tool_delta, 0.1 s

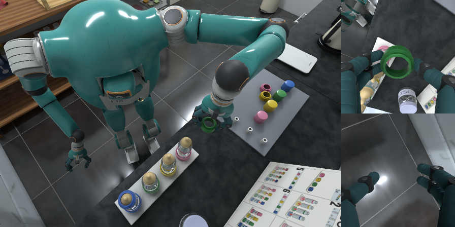R -505 1071 264, -20 86 -47, -90 -34 -25, 61, tips 0 -39 145, 12 39 146, -12 39 146. L 146 534 279, 0 100 -1, 93 0 -36, 44, tips 0 31 145, 12 -30 146, -12 -30 146. Base. Camera 1536, 3 86 51, 100 -3 0

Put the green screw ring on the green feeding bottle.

R500500500500500500499t500500500i500500500m500500500 L442466495501500478486t500482495i500514497m500513497
